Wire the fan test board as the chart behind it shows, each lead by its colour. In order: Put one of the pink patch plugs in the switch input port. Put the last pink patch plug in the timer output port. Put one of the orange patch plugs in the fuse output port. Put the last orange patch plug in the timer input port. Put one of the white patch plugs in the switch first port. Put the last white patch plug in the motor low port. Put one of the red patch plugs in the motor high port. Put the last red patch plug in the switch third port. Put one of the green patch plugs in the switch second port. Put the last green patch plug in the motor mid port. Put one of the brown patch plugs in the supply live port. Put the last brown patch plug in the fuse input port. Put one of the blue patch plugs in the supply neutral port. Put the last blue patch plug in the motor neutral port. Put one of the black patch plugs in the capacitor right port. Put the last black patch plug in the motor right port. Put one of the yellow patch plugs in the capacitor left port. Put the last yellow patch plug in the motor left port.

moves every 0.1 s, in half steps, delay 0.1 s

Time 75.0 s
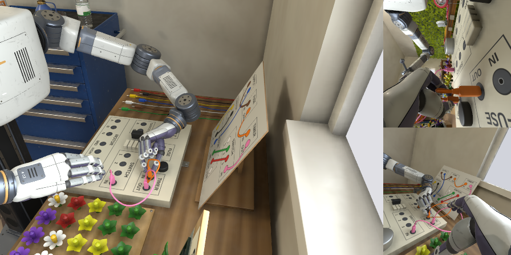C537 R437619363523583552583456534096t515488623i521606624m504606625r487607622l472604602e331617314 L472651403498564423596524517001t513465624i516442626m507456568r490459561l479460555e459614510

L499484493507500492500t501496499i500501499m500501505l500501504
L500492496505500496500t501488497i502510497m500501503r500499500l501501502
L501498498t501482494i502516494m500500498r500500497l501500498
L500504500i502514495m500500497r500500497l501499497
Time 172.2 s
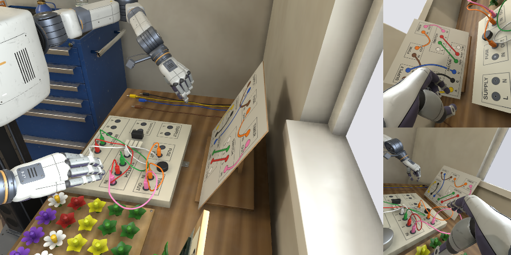C537 R437619363523583552583456534096t515488623i521606624m504606625r487607622l472604602e331617314 L497630469537593504445518582014t515474624i516433625m506456574r490460566l479461560e434580563

L569500527455422511500e515508490
L570502530456422510500e519506486
L567504528457424511500
L567506528457424511500
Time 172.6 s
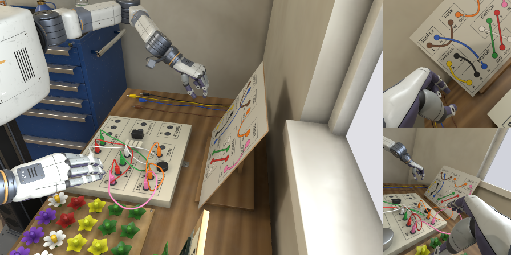C537 R437619363523583552583456534096t515488623i521606624m504606625r487607622l472604602e331617315 L511630475530595492411530533014t515474624i516433625m506456574r490460566l479461560e437581562

L565510527458422509500
L565518527459420507500
L561524525460420505500
L561530525463420505500e543520448
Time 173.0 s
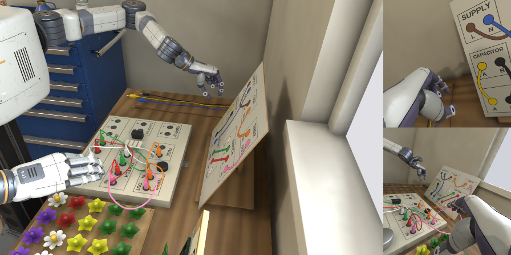C537 R437619363523583552583456534096t515488623i521606624m504606625r487607622l472604602e331617315 L524633480531593481407525473014t515474624i516433625m506456574r490460566l479461560e443585555

L561534525466418504500e544520442
L562536524469416501500e549518429
L562536524473418499500
L562536521476420498500
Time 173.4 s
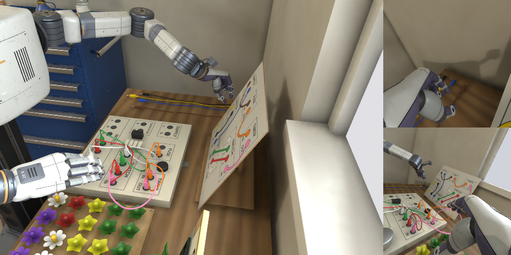C537 R437619363523583552583456534096t515488623i521606624m504606625r487607622l472604602e331617315 L537639485541589480438511422014t515473624i516433625m506456574r490460566l479461560e452589544

L556542518481430496500
L550548512487444495500
L537550507494466494500
L526548503497482494500
